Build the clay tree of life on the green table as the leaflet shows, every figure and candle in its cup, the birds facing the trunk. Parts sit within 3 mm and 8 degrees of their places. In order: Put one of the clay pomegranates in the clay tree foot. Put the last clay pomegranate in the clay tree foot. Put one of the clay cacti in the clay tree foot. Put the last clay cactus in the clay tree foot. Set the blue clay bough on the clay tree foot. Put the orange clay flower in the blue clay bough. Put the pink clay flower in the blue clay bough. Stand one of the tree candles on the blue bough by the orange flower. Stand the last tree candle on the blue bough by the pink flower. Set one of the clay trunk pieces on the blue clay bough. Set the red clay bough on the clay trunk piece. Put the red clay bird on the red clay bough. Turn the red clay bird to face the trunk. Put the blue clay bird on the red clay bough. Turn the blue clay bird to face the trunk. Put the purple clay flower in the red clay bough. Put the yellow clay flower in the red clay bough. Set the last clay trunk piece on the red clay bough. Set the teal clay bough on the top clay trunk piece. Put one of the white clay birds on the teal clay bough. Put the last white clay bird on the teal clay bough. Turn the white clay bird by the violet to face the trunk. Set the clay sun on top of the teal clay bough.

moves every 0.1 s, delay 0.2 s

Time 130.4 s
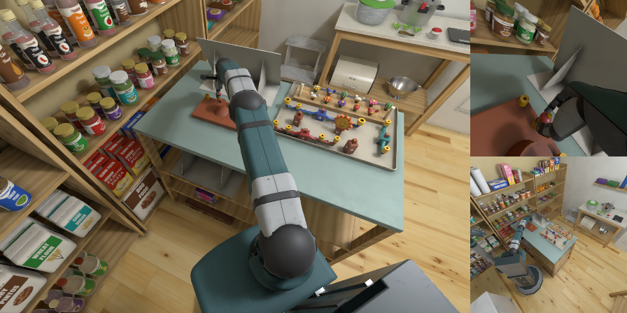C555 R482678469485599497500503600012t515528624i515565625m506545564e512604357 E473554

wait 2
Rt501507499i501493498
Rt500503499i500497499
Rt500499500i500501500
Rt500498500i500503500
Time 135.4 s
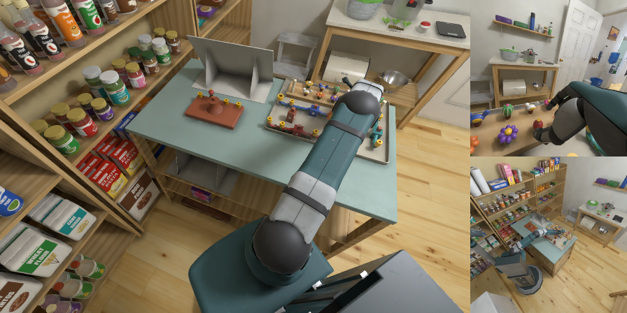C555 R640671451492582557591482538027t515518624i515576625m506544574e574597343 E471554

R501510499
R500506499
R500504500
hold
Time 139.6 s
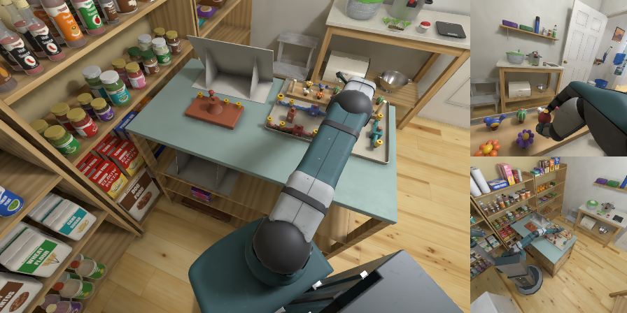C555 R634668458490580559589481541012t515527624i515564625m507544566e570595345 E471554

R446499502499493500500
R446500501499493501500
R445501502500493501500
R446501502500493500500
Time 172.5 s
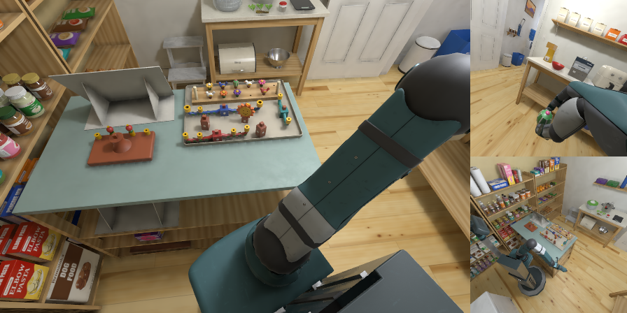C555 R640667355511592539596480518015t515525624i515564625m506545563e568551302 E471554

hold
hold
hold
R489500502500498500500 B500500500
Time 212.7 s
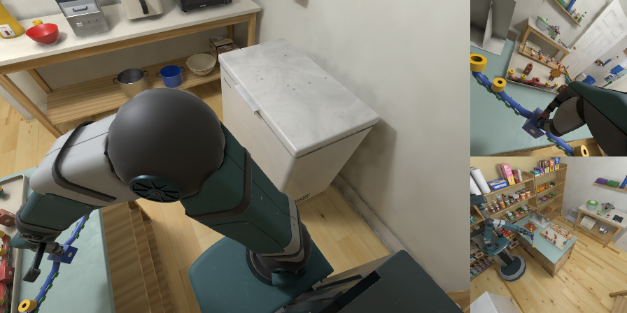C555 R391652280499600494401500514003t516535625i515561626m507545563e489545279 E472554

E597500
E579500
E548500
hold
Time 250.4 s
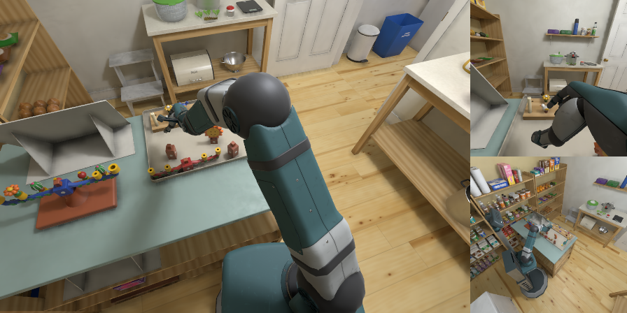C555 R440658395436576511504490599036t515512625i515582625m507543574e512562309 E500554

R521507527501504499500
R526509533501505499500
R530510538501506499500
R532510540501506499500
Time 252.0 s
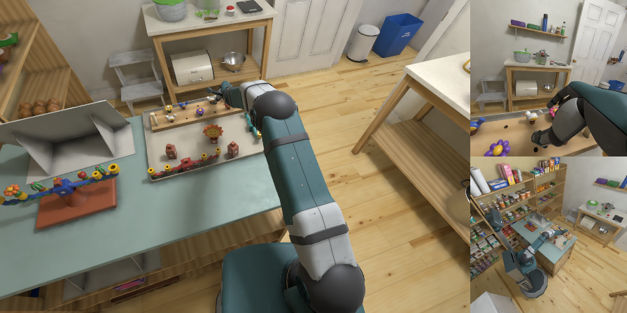C555 R484672453449580531530483594036t515512625i515582625m507543574e525591337 E500554

R516506519501502499500
R512505513
R507504507501501500500
R503504503
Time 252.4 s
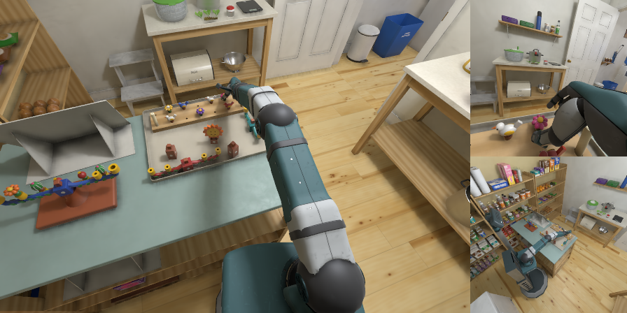C555 R493676464452581534534482592036t515512625i515582625m507543574e529604341 E500554

R501504501
R501503500
hold
hold
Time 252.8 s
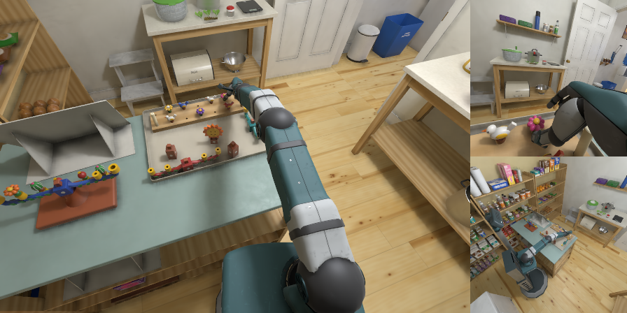C555 R494678466452580535535481592036t515512625i515582625m507543574e529607342 E500554

hold
R496506502
R493512504500499500500
R492515505
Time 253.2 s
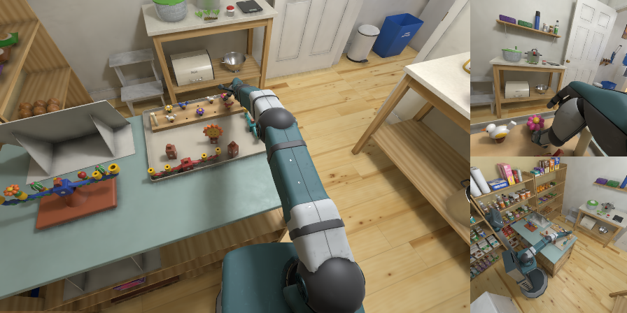C555 R495678466452580535535481592036t515512625i515582625m507543574e529607342 E500554

R493512505
R495509503
R497506502500500500500
R498502501
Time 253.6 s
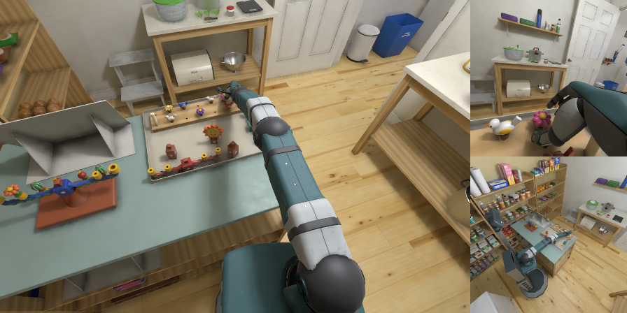C555 R491684468451580534534481592036t515512625i515582625m507543574e528616343 E500554

hold
R500500500
hold
hold
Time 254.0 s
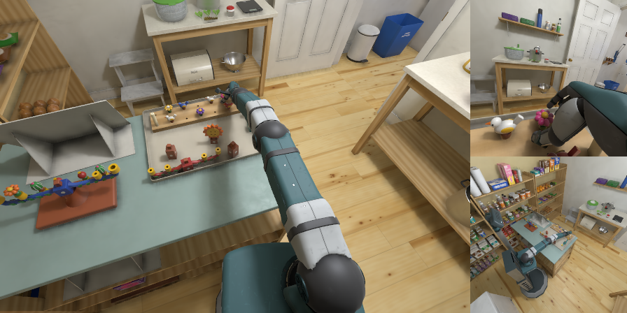C555 R491685469451580534533481592036t515512625i515582625m507543574e528619343 E500554

Rt500505500i500495500
hold
Ri500495500
Rt500504500i500495500
Rt500504500i500495500
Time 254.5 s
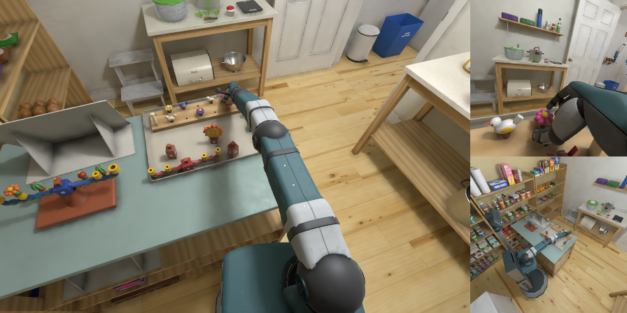C555 R491685469451580534533481592030t515515625i515578625m507543574e528619343 E500554

Rt500504500i500495500
Rt500504500i500495500
Rt500505500i500495500
Rt500501500i500498500
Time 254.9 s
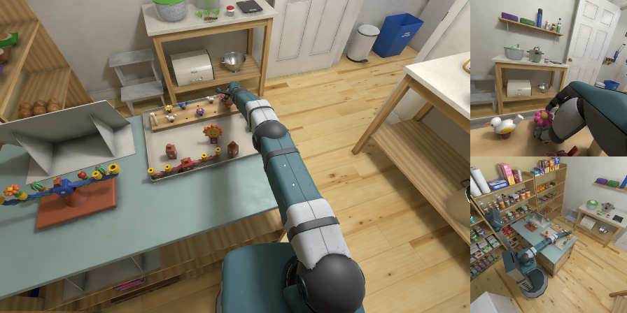C555 R491685469451580534533481592024t515519625i515573626m507543574e528619343 E500554

Rt500505499i501495499m500500499
R500499500t500507498i501492498m500500497
R500493500500500500500
R500485500t501509499i501492499m500500497
R498478497t501509499m500500497
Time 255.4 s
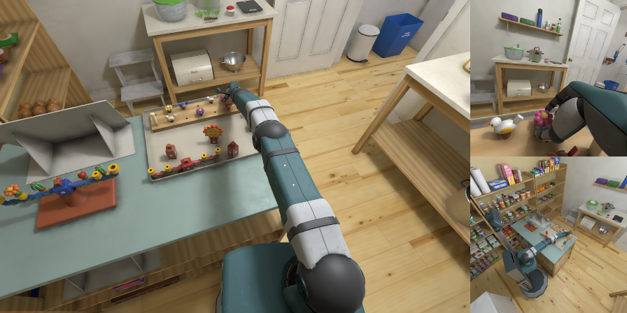C555 R491685469451580534533481592022t515520625i515571625m507544573e528619343 E500554

R494475492500499500500m500500497
R485476483500497500500m500500497
R477480473500496500500
R470484466500495500500m500500497
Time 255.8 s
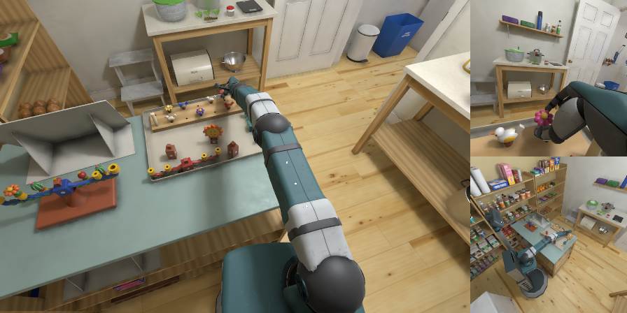C555 R490677467451580534533481592021t515521624i516571626m507544569e528610342 E500554

R466486462499494500500
R465488460499493500500
R464489458499493500500m500501498
R463491458500493500500
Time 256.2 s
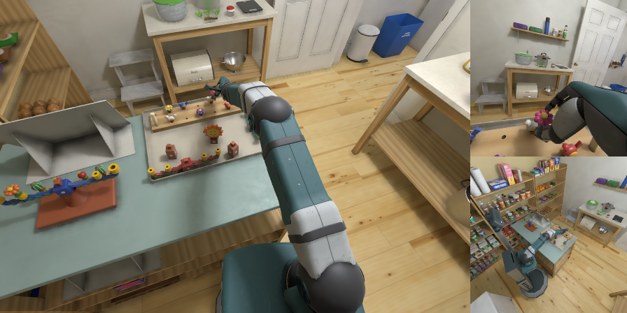C555 R480670456449580532528481594021t515521624i516571626m507544567e523592336 E500554

R463491459500493500500
R463491459499492500500
R462491458499492500500
R462491458499492500500
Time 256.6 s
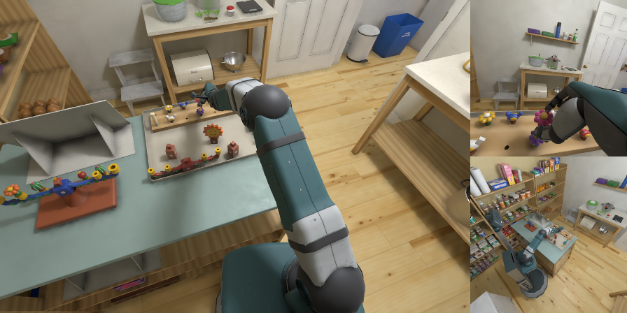C555 R466666439446580527518480596022t515521624i516571626m507545564e518580329 E500554

R463491458500492500500
R463491459500492500500
R462491458499492500500
R462491458499492500500
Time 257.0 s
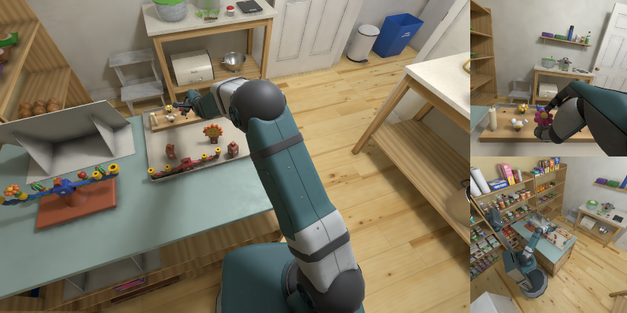C555 R449662419444580519506481598022t515521624i516571626m507545564e513572321 E500554

R463491458500491500500
R463491458500491500500
R463491458500491500500
R463491458500491500500
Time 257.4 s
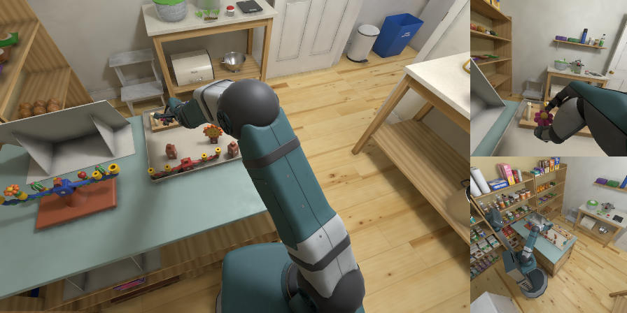C555 R436659404442580513496481598022t515521624i516571626m507545564e509567313 E500554

R464492458499491500500
R464491458499491500500t502508499m500500499
R463490458500491500500
R463491458500491500500
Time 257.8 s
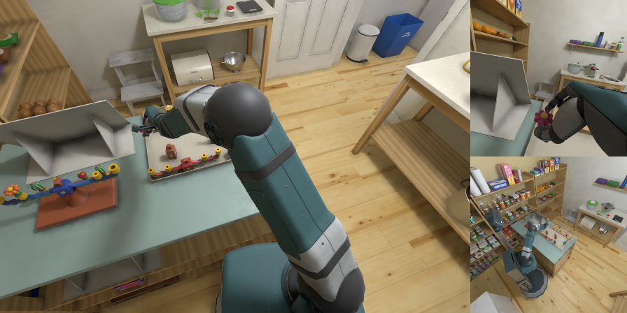C555 R419654384441581505482481596022t515521624i516571626m507545564e504563305 E500554

R463491458500491500500
R464491458500491500500
R464491458500492501500
R467493461499492501500
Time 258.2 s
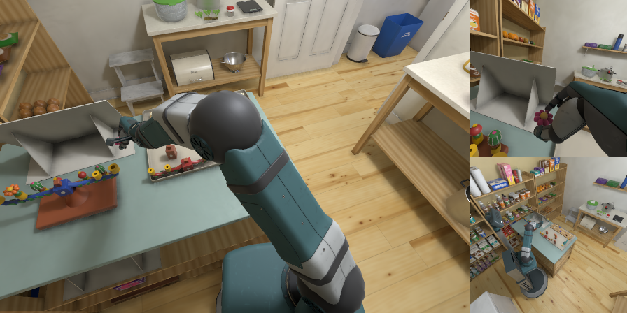C555 R406651369441581498471481594022t516521625i516571626m507545563e500561298 E500554

R471495466499493500500
R477497474500494500500
R484499481500496500500
R491502488
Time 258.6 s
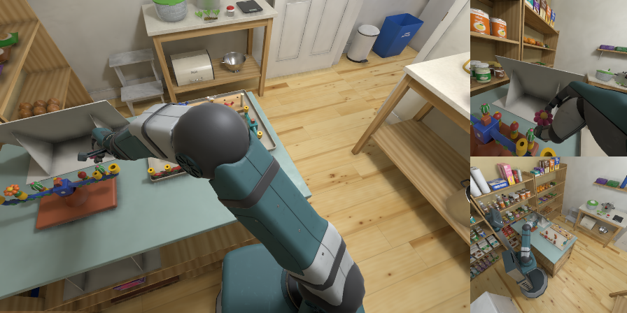C555 R390648351442581490459481589022t516521625i516571626m507545563e496562293 E500554

R496504494500499501500
R498505497
R499504499
R500502500
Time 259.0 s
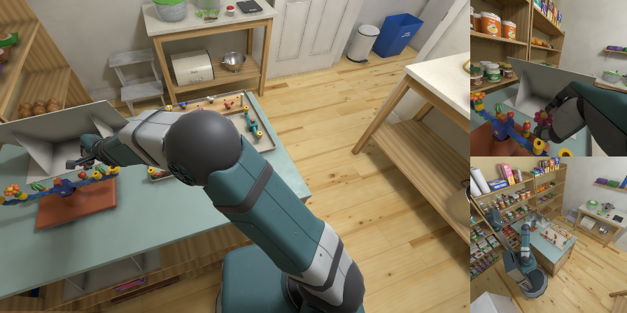C555 R385648345442580488456481588022t516521625i516571626m507545563e493563291 E500554

hold
hold
R500500500
hold
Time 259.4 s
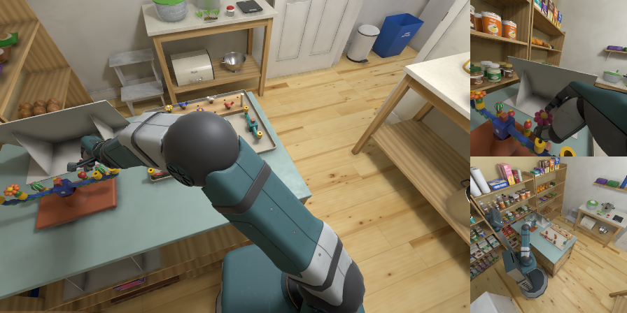C555 R385650345442580488456481588022t516521625i516571626m507545563e493563291 E500554

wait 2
R503501498499500499500
R504502496
R505503495
R505503495499500499500
R503504497
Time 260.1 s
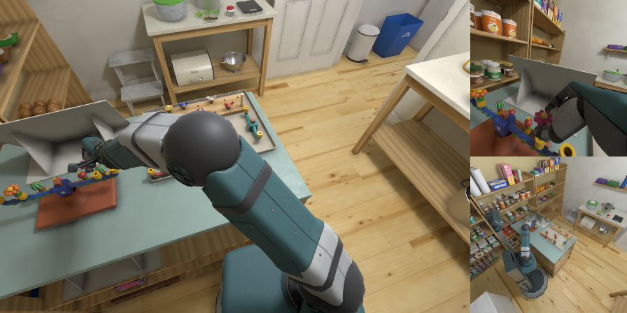C555 R386650344442581487456482588022t516521625i516571626m507545563e493563291 E500554

R500505500
R498506502
R498505503
R499505501
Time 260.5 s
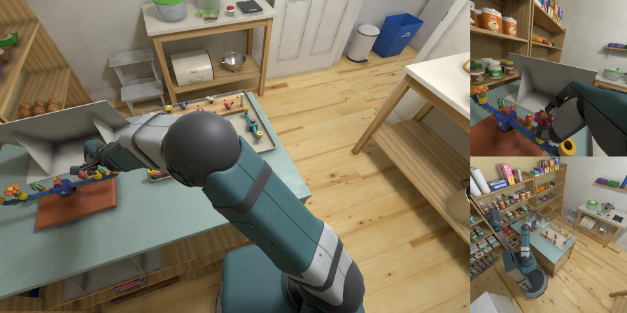C555 R387652343443581487455483588022t516521625i516571626m507545563e493563291 E500554

R501504500
R501504500
R501503500
hold
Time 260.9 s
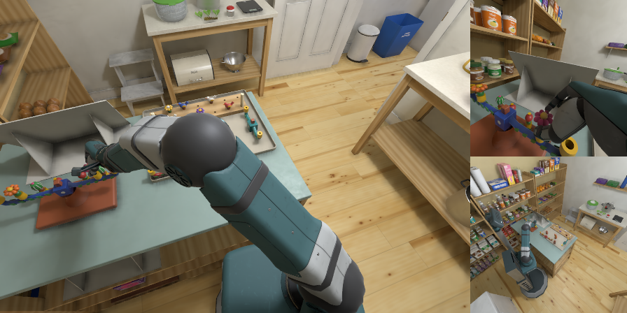C555 R387654344443581487455483588022t516521625i516571626m507545563e492564292 E500554

hold
hold
R500503500
R500506500
R500506500
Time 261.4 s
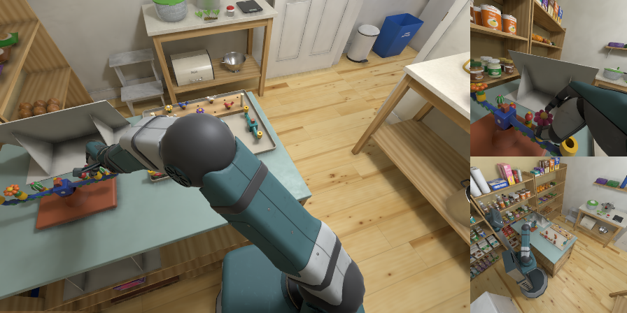C555 R387655343443581487455483588022t516521625i516571626m507545563e492565292 E500554

R500503500
R500501500
hold
hold
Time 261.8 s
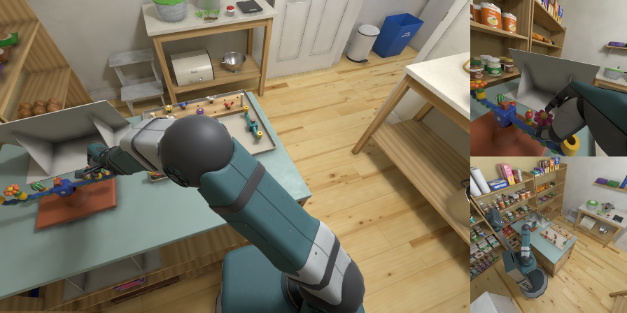C555 R387657343443581487455483588022t516521625i516571626m507545563e491566292 E500554

hold
R501500500t500504499i500496499
Rt501500500i500499500
Rt500498500i500502500
Rt500496500i500504500
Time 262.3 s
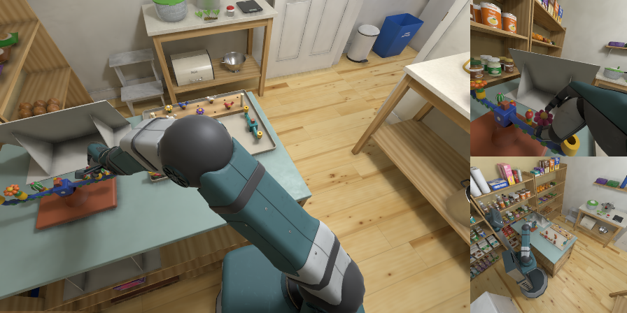C555 R387658343443581487455483588022t516520625i515571626m507545563e491566292 E500554

Rt499490500i500512500m500499503
Rm500499506
Rt500495500i500507500m500499507
Rt500499500m499500506
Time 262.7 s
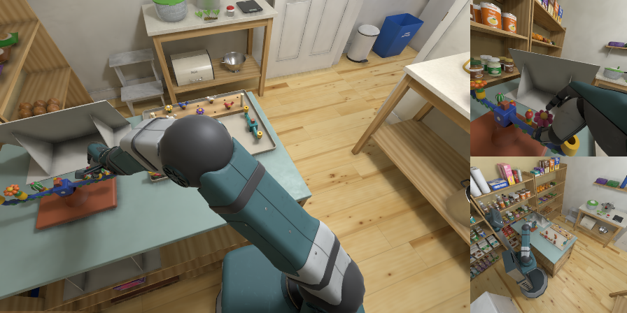C555 R387658343443581487455483588032t516514625i515579626m507544565e491566292 E500554

R500494500i500499500m499500505
R500486500
R507479501500501500500m500500502
R519477503499502500500
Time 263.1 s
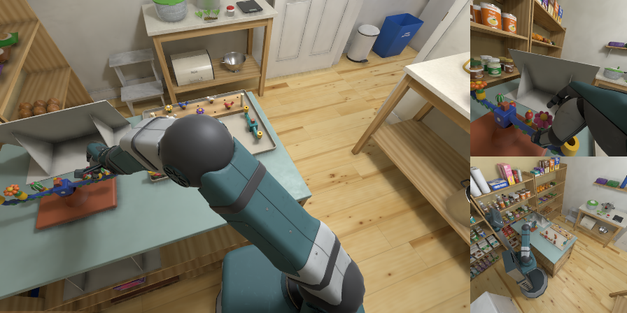C555 R387656343443581487455483588037t515511625i515582626m506543573e491565292 E500554

R532479506499504500500
R544485509498506500500m500500501
R552491511498508500500
R554495511498508500500
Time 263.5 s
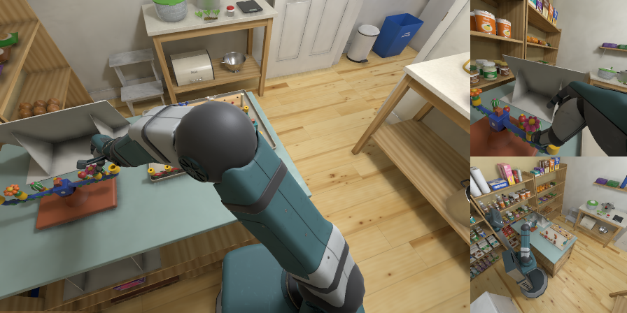C555 R396647345442581488459484590036t515511625i515582626m506543574e498558290 E500554

R555497510498508500500
R555497511498509500500
R555498512498510500500
R555498512498510500500
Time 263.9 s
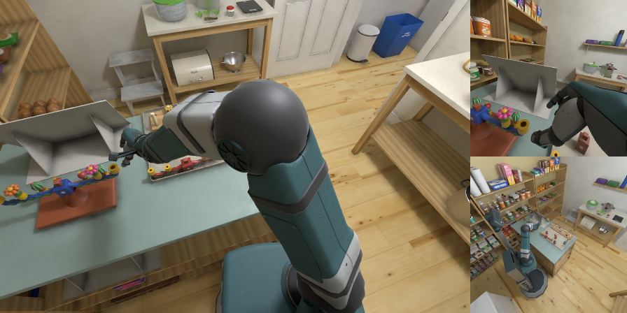C555 R419645350440580493471486595036t515511625i515582626m506543574e510549288 E500554

R556499511498510500500
R556498511498511500500
R556498512498511500500
R556498512498512500500
